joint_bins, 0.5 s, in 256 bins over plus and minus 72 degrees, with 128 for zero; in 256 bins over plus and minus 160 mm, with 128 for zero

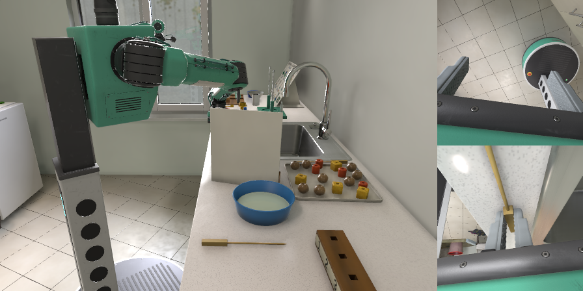R joints 80 -12 -112 56 -82 99 10, 531 76 925, -27 -46 -85, 86 -51 0, 12. L joints 128 87 -113 112 97 -103 25, 441 515 1217, 0 0 -100, 0 -100 0, 110. Torso joints 761. Base. Camera -229 -1082 1409, 51 78 -36, 84 -55 -1

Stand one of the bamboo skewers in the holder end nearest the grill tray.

134 131 132 135 131 131 132 17 128 128 128 128 128 128 128 255 128 128 128 128
